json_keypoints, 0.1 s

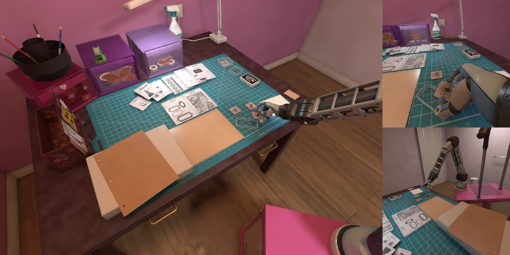R 689 353 811, -18 65 -74, 96 27 0, 25, tips 13 13 91, 13 65 92, 5 37 55, -8 35 49, -18 34 45. Camera 50 507 1454, 61 14 -78, 23 -97 0
{"arm": {"points": [710.0, 274.9, 900.2, 667.1, 346.5, 811.1, 710.6, 358.5, 811.3], "thumb": [13.2, 13.5, 90.9], "index": [13.1, 65.5, 92.0], "middle": [5.3, 37.0, 55.2], "ring": [-8.1, 35.4, 49.3], "little": [-18.2, 33.9, 45.1]}}

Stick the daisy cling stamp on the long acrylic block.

{"arm": {"points": [700.4, 299.6, 889.7, 666.7, 369.0, 796.4, 696.2, 376.8, 796.6], "thumb": [13.4, 17.3, 89.7], "index": [13.8, 61.4, 90.7], "middle": [5.3, 37.0, 55.3], "ring": [-8.1, 35.5, 49.2], "little": [-18.0, 33.9, 45.2]}}
